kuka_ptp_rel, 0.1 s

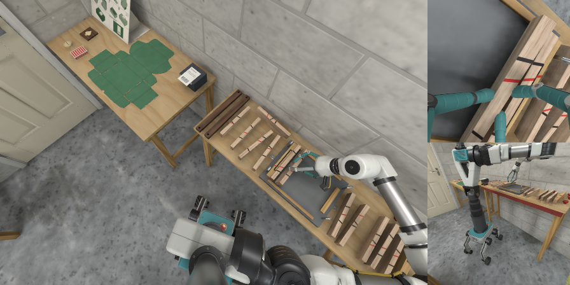R joints 110 83 -111 114 -73 66 141, 449 -259 894, 11 40 -91, 39 82 41, 25, tips 0 -12 199, 18 13 199, -18 13 200. Torso joints 285. Base. Head 20 69. Camera 108 8 1784, 34 13 -93, 34 -94 -1

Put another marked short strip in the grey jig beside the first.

PTP_REL {A1 -0.15, A2 -0.33, A3 0.01, A4 -0.34, A5 0.07, A6 -0.14, A7 -0.08}
GRIP(10.1)
